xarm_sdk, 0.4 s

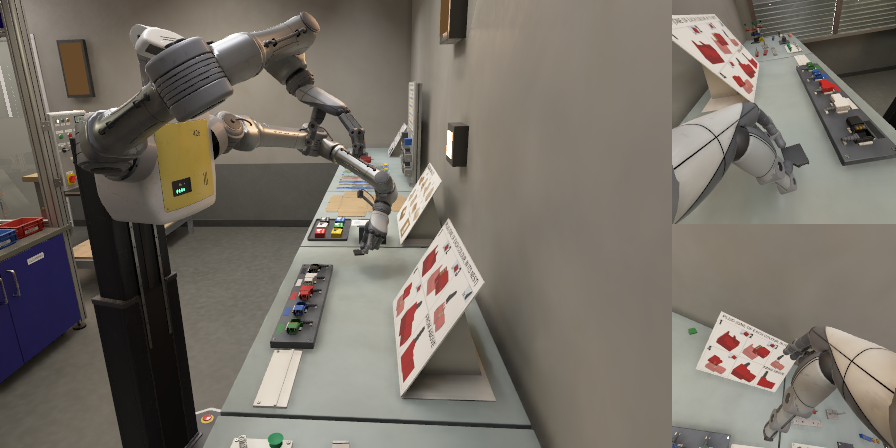R 541 -23 1334, 0 0 -100, 100 0 0, 104, tips 9 -10 133, 25 112 135, 7 113 135, -11 113 131. L 486 418 923, -41 -14 -90, -42 91 5, 12, tips 16 -31 122, 18 -70 124, 7 -49 68, -11 -46 60. Base. Camera 878 -979 1475, -31 90 -30, 95 32 -3
right.set_servo_cartesian([541.3, -23.1, 1334.2, -179.9, 0.1, 90.0])
right.set_gripper_position(850)
right.move_thumb(8.8, -10.0, 133.1)
right.move_index(24.9, 112.2, 134.9)
right.move_middle(6.5, 112.7, 135.3)
right.move_ring(-11.4, 113.1, 131.4)
left.set_servo_cartesian([485.8, 418.1, 923.0, 176.9, -25.7, -154.1])
left.set_gripper_position(97)
left.move_thumb(16.5, -31.3, 122.4)
left.move_index(18.3, -70.2, 123.9)
left.move_middle(7.0, -48.6, 68.2)
left.move_ring(-10.8, -46.3, 60.4)
base.move(0.0, 0.0, 0.0)

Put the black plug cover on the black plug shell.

right.set_servo_cartesian([541.2, -23.0, 1334.2, -179.9, 0.1, 90.0])
left.set_servo_cartesian([442.2, 384.2, 922.9, 175.1, -27.7, -187.2])
left.set_gripper_position(0)
left.move_thumb(16.5, -41.3, 119.4)
left.move_index(19.8, -60.2, 119.9)
left.move_middle(7.0, -48.7, 68.8)
left.move_ring(-10.7, -45.7, 60.8)
